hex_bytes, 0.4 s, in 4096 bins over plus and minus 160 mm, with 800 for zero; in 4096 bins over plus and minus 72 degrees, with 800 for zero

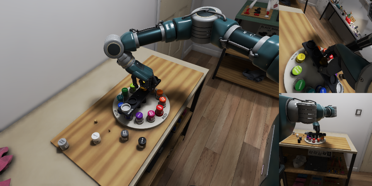R 11 484 526, 0 100 0, 99 0 -13, 42, tips 15 18 124, 24 75 126, 7 75 125, -10 40 66, -22 39 60. Base. Camera 609, -1 71 71, 100 1 0

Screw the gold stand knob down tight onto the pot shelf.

8067FE7F77FC7FB7F7A1C7FF8418008007B38008017C7801800800800800800800800800800
